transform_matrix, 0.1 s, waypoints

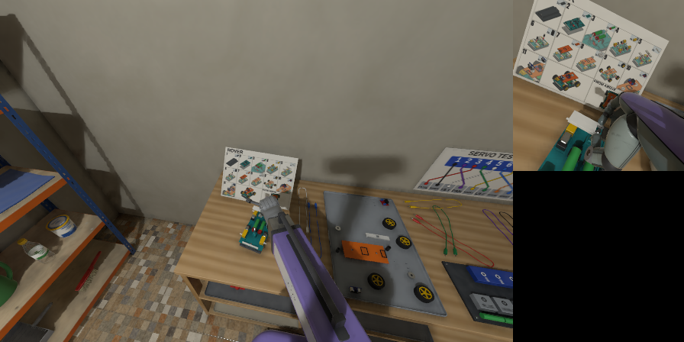R 635 252 896, 2 25 -97, 97 -25 -4, 3, tips 18 30 104, 19 61 104, 7 34 79, -8 29 71, -17 31 63. Base. Camera 45 186 1680, 75 13 -65, 17 -99 0
matrix: 0.250 0.968 0.021 0.635 0.936 -0.247 0.250 0.252 0.247 -0.042 -0.968 0.896; gripper: 0.003; thumb: 0.018 0.030 0.104; index: 0.019 0.061 0.104; middle: 0.007 0.034 0.079; ring: -0.008 0.029 0.071; little: -0.017 0.031 0.063
base: 0.000 0.000 0.000

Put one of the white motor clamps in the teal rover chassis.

matrix: 0.249 0.968 0.021 0.635 0.937 -0.247 0.249 0.252 0.246 -0.042 -0.968 0.888; gripper: 0.001; thumb: 0.018 0.031 0.103; index: 0.019 0.059 0.103; middle: 0.007 0.034 0.078; ring: -0.008 0.029 0.070; little: -0.017 0.032 0.065
